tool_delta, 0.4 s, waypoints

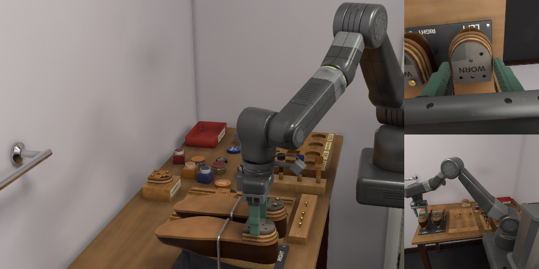R 102 617 1092, 0 100 0, -30 0 -95, 65. Base. Camera 783, -1 35 94, 100 4 0

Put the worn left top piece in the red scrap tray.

R501500500500500500482 B500500500
